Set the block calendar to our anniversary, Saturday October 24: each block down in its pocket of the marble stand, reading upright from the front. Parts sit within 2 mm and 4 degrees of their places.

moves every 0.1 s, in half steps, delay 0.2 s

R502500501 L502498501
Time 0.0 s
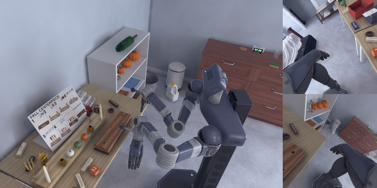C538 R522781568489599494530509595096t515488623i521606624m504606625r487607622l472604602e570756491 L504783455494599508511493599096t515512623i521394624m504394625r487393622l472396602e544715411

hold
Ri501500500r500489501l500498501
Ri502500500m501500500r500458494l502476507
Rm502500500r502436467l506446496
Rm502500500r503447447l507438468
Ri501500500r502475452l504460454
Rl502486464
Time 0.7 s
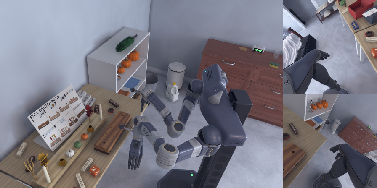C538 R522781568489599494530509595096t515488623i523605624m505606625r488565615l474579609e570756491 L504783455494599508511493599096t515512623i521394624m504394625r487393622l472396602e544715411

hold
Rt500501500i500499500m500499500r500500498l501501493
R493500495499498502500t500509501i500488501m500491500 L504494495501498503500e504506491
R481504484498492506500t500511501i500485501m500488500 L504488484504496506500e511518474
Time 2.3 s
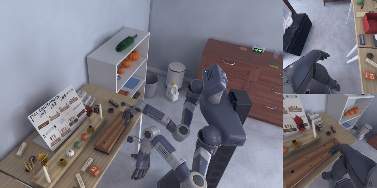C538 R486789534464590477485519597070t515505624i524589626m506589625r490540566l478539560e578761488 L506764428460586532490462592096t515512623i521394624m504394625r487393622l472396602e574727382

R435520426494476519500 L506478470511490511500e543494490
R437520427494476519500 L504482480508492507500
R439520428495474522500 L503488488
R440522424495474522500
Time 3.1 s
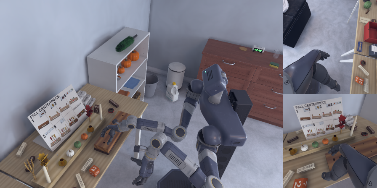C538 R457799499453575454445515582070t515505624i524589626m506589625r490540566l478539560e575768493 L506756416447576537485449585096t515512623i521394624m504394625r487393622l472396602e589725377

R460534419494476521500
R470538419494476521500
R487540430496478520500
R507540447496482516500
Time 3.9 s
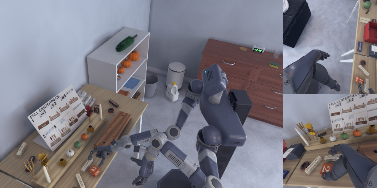C538 R447814467454559434419502558070t515505624i524589626m506589625r490540566l478539560e569776501 L506756417447576537485449585096t515512623i521394624m504394625r487393622l472396602e589725377

hold
hold
hold
hold
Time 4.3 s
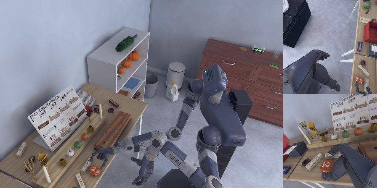C538 R449816466454557432417500556070t515505624i524589626m506589625r490540566l478539560e571779502 L506756417447576537485449585096t515512623i521394624m504394625r487393622l472396602e589725377

R505496504 L505498504
hold
R505498504498498499500 L503496503
R503498503
R500498504500500500500
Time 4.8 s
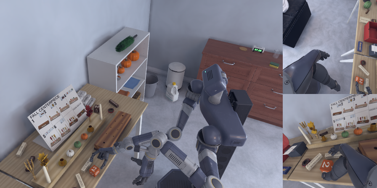C538 R449816466454557432417500556070t515505624i524589626m506589625r490540566l478539560e571779501 L507756417447576537485449585096t515512623i521394624m504394625r487393622l472396602e589725377

R500500500
R498512495
R491526490
R486532486
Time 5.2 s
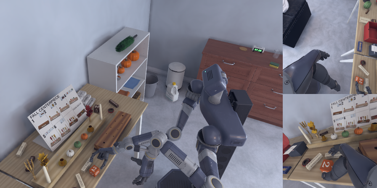C538 R449817465454557432417500556070t515505624i524589626m506589625r490540566l478539560e571779502 L507756417447576537485449585096t515512623i521394624m504394625r487393622l472396602e589725377

R489532485t500504500i500497500m500496500
R495528491i500499500m500498500l501500499
R500526500t500509500i500496500m500496500r500501498l501500498
R503518503t500504500i500496500m500496500r500500501l501500500
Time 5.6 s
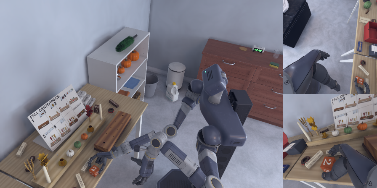C538 R446824462454557432417500556067t515506624i523588626m506587625r490540566l478539560e565778506 L506756417447576537485449585096t515512623i521394624m504394625r487393622l472396602e589725377

R505510504r500500501
R506504502t500503500i500499500r500500501l500500501
R503500503t500510499i500496500m500496499r500501498l500500498
Rt500499500i500499500m501500500r500501500l500499500
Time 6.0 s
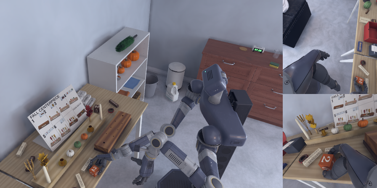C538 R446828462454557432417500556058t515511624i523584626m506583625r490540566l479539560e562780510 L507756417447576537485449585096t515512623i521394624m504394625r487393622l472396602e589725377

Rt500502500i500497500m500496500r500500501
Rt500497501i500490500m500489501l500500501
Rt500499500i500488500m500488500
Ri500488500m500489500
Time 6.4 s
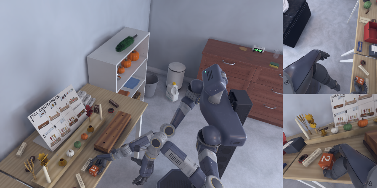C538 R446828462454557432417500556052t515515624i523582626m506580625r490540566l479538559e561780510 L507756417447576537485449585096t515512623i521394624m504394625r487393622l472396602e589725377

Rt500506499i500501499m500500499r500500499
Rt501516498i500501499m500500498r500500497l500500498
Rt501523497i499499499m500498498l501500497
Rt501518497i499494499m500493498r500500497
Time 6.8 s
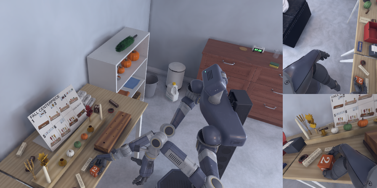C538 R446828462454557432417500556044t515514624i524573625m506572626r490540566l479539559e561780510 L507756417447576537485449585096t515512623i521394624m504394625r487393622l472396602e589725377

Ri499490498m500489497r500500497l501501497
Ri499489498m500488497r500500497
Rr500500497l500500498
Rt501516497r500500497l500500498
hold
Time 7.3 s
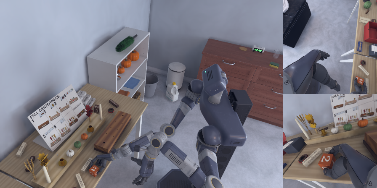C538 R446828462454557432417500556041t515518624i523574625m506574625r490540562l479540555e561780510 L507756417447576537485449585096t515512623i521394624m504394625r487393622l472396602e589725377

Rt502518497i500492499m499491498r500501497l500501498
hold
hold
R505494504r500501499l500501499
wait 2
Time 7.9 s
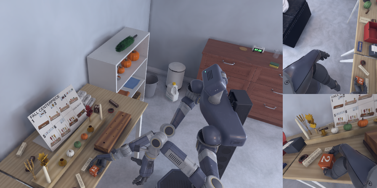C538 R446828462454557432417500556041t515517624i524574625m506573625r490541557l478541552e561780510 L507756417447576537485449585096t515512623i521394624m504394625r487393622l472396602e589725377

Rm500491497r499501499l500501499
hold
R504486502
R504468502e511482474
R503454503504498502500
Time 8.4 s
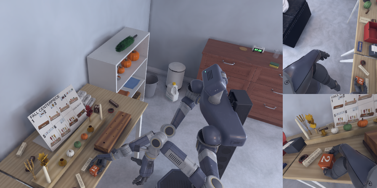C538 R446828462454557432417500556041t515517624i524574625m506573625r490542556l478542551e562780510 L507756417447576537485449585096t515512623i521394624m504394625r487393622l472396602e589725377

R504454512507494503500
R504456517509492504500e515486478
R505456519512490507500
R505450526514486508500
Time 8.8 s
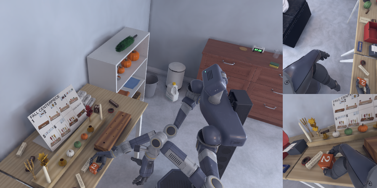C538 R446820463455558432416498554041t515517624i524573625m506573625r490542556l478542551e565775503 L507756417447576537485449585096t515512623i521394624m504394625r487393622l472396602e589725377

R506440533516484509500
R507432535518482509500
R507424542520478510500
R506416550523476512500
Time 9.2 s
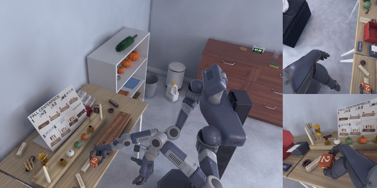C538 R446810468458563435412488546041t515517624i524573625m506573625r490542556l478542551e569778502 L506756417447576537485449585096t515512623i521394624m504394625r487393622l472396602e589725377

R507412552525476512500e480502518
R508414555525474512500e474494515
R509414558523474512500
R509414558523476512500
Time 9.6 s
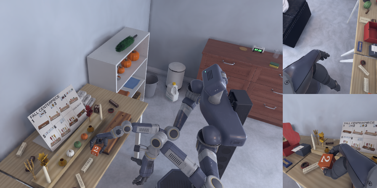C538 R448792478463571440407474527041t515517624i524573625m506573625r490542556l478542551e567781506 L507756417447576537485449585096t515512623i521394624m504394625r487393622l472396602e589725377

R508414559525476512500
R508416559525476512500
R508416559523476512500
R509418558523476512500
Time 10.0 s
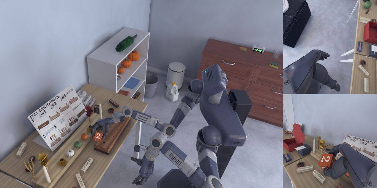C538 R449774490467578448407463503041t515517624i524573625m506573625r490542556l478542551e560779511 L507756417447576537485449585096t515512623i521394624m504394625r487393622l472396602e589725377

R509418558523476512500
R509420553523476512500e454448529
R507430546520480510500e460448525
R507444535514484508500
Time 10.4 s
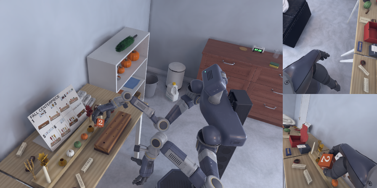C538 R451756503468584457413456479041t515517624i524573625m506573625r490542556l478542551e549771517 L507756417447576537485449585096t515512623i521394624m504394625r487393622l472396602e589725377

R507460526511488505500
R505470519507492503500
R502484512
hold
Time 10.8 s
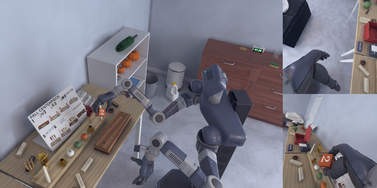C538 R452744511468587464419455462041t515517624i524573625m506573625r490542556l478542551e542762522 L507756417447576537485449585096t515512623i521394624m504394625r487393622l472396602e589725377

R504498502
hold
hold
Le488524497
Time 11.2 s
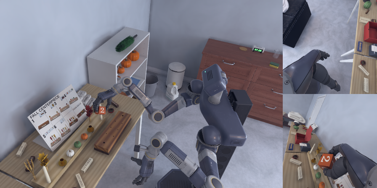C538 R452742512468588464420455460041t515517624i524573625m506573625r490542556l478542551e541760523 L507756417447576537485449585096t515512623i521394624m504394625r487393622l472396602e589725377

Le477546497
Le477544499
hold
hold
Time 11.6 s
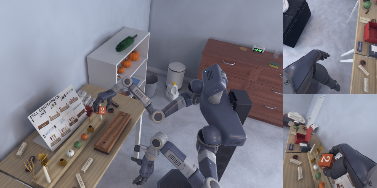C538 R452742512468588464420455461041t515517624i524573625m506573625r490542556l478542551e542760523 L507756417447576537485449585096t515512623i521394624m504394625r487393622l472396602e587729377

hold
hold
hold
hold
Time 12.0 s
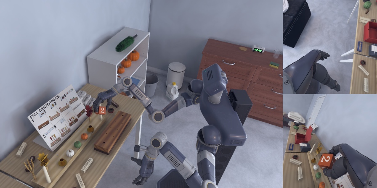C538 R452742512468588464420455461041t515517624i524573625m506573625r490542556l478542551e542760523 L507756417447576537485449585096t515512623i521394624m504394625r487393622l472396602e585732377

B503499499
B509498497
B516496495
R496502505500500500500 L496500505500500500500 B523494493
B530492491
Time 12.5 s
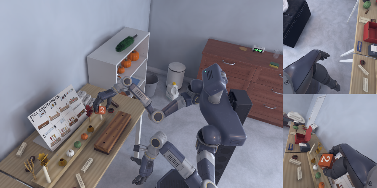C538 R451742513468588464420454461041t515517624i524573625m506573625r490542556l478542551e540760524 L505756417447576537485449585096t515512623i521394624m504394625r487393622l472396602e583732378

L500500504 B537491489
B542490487
B546489486
B550487485
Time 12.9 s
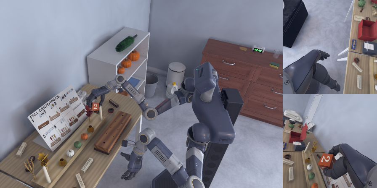C538 R438742522467588465419454463041t515517624i524573625m506573625r490542556l478542551e528760530 L490756425448576538488449585096t515512623i521394624m504394625r487393622l472396602e567732382

B553486484
B555486483
B556486482
B556486482
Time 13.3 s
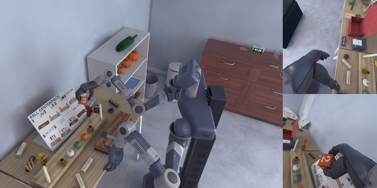C538 R418742536465588467417455467041t515517624i524573625m506573625r490542556l478542551e508760540 L465756437449576541492449585096t515512623i521394624m504394625r487393622l472396602e540732391

B555486483
B552487484
B549487485
B546488486
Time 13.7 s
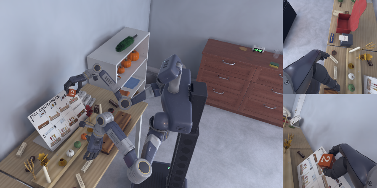C538 R395743554463588469416455471041t515517624i524573625m506573625r490542556l478542551e486760553 L437756453452576543496449586096t515512623i521394624m504394625r487393622l472396602e510732403

B542490487
B536491488
B530492491
B523494493
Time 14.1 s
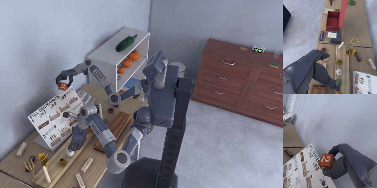C538 R378743570462588470415455475041t515517624i524573625m506573625r490542556l478542551e468760565 L415756467454576545500449586096t515512623i521394624m504394625r487393622l472396602e486732413

L506496500 B516496495
B509498497
hold
hold
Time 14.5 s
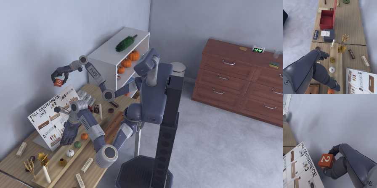C538 R369743579461588471414455477041t515517624i524573625m506573625r490542556l478542551e459760571 L403756475455576547502449586096t515512623i521394624m504394625r487393622l472396602e473732420

hold
hold
hold
hold
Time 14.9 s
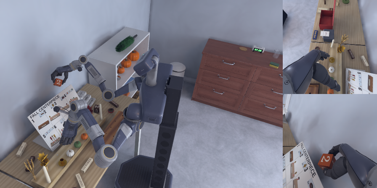C538 R369742579461588471414454477041t515517624i524573625m506573625r490542556l478542551e458760572 L403756475455576547502449586096t515512623i521394624m504394625r487393622l472396602e472732420

hold
hold
R521498506504496502500
R539500516510492502500
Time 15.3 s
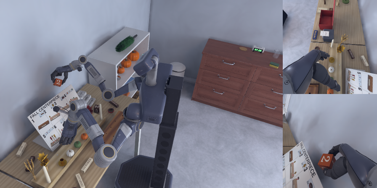C538 R368743580461588471414455477041t515517624i524573625m506573625r490542556l478542551e458760572 L403756475455576547502449586096t515512623i521394624m504394625r487393622l472396602e472732420

R553506528516486504500
R565514537517482505500
R571524548521480506500
R574534556526478506500
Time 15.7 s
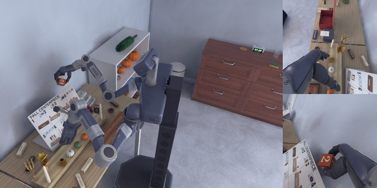C538 R375743582461589475416455469041t515517624i524573625m506573625r490542556l478542551e459763573 L403756475455576547502449586096t515512623i521394624m504394625r487393622l472396602e472732420

R572544562526476504500
R564552565526476504500e511534537
R557560566526476506500
R549566565526476506500
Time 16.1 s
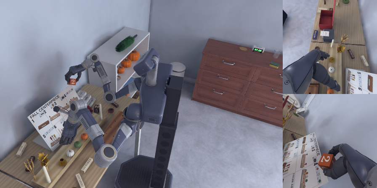C538 R390750594460590485425458448041t515517624i524573625m506573625r490542556l478542551e461771580 L403756475455576547502449586096t515512623i521394624m504394625r487393622l472396602e472732420

R536574564526476506500t500518497i499491498m500492498r500501500
R524578562526476506500
R511582558526476506500
R498586553526476506500
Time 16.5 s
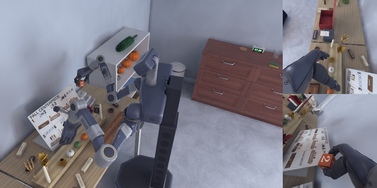C538 R400765608457590496438467428041t515517624i524573625m506573625r490543556l478542551e465780588 L403756475455576547502449586096t515512623i521394624m504394625r487393622l472396602e472732420

R481588546526476506500e520520525
R469586539526478506500e512512522
R459582533526478506500e508508523
R455578527526478506500e504502523
